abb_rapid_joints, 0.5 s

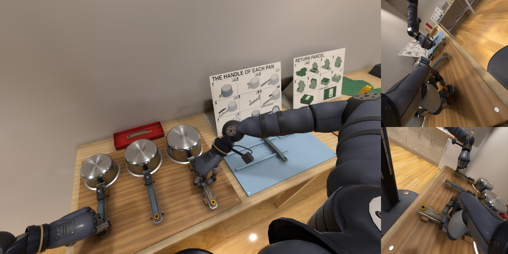R joints 82 65 -113 116 120 -45 -59, 336 -181 842, -24 7 -97, 1 100 7, 0, tips 18 38 106, 18 57 108, 7 43 74, -10 41 66, -21 39 60. L joints -3 64 -25 126 91 -48 -68, 340 181 830, 19 -20 -96, 2 98 -20, 5, tips 17 -32 107, 18 -59 108, 7 -45 63, -10 -42 56, -22 -42 50. Torso joints 690. Base. Head -23 46. Camera 125 -31 1403, 64 -27 -72, -39 -92 0
T_ROB_R: MoveAbsJ [81.6,65.1,-113.0,115.8,119.9,-44.7,-58.8], vmax, fine, tool0;
T_ROB_R: g_MoveTo 0.0;
T_ROB_R: Set_thumb [17.8,37.6,106.1];
T_ROB_R: Set_index [18.4,56.9,108.3];
T_ROB_R: Set_middle [6.5,43.4,73.9];
T_ROB_R: Set_ring [-9.8,40.6,65.9];
T_ROB_R: Set_little [-21.3,39.1,59.6];
T_ROB_L: MoveAbsJ [-2.9,64.2,-24.5,125.7,90.8,-48.3,-67.6], vmax, fine, tool0;
T_ROB_L: g_MoveTo 4.8;
T_ROB_L: Set_thumb [17.2,-32.4,107.0];
T_ROB_L: Set_index [18.0,-59.4,108.3];
T_ROB_L: Set_middle [6.5,-45.0,62.6];
T_ROB_L: Set_ring [-9.7,-42.5,55.6];
T_ROB_L: Set_little [-22.1,-42.0,50.5];
Set_torso [689.6];
Set_base [0.0,0.0,0.0];
Set_head [-22.9,45.8];

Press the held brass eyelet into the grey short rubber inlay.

T_ROB_R: MoveAbsJ [81.6,65.0,-113.0,115.7,119.9,-44.7,-58.8], vmax, fine, tool0;
T_ROB_R: g_MoveTo 0.4;
T_ROB_R: Set_thumb [17.5,37.2,105.9];
T_ROB_R: Set_index [18.4,56.7,108.2];
T_ROB_R: Set_middle [6.5,43.5,73.5];
T_ROB_R: Set_ring [-9.8,40.6,66.0];
T_ROB_R: Set_little [-21.1,39.1,59.6];
T_ROB_L: MoveAbsJ [0.9,63.4,-28.0,127.5,82.3,-51.0,-60.1], vmax, fine, tool0;
T_ROB_L: g_MoveTo 0.0;
T_ROB_L: Set_thumb [17.5,-44.4,100.0];
T_ROB_L: Set_index [20.1,-48.1,101.0];
T_ROB_L: Set_ring [-9.8,-42.6,55.5];
T_ROB_L: Set_little [-21.8,-42.0,50.4];
Set_head [-23.0,45.7];
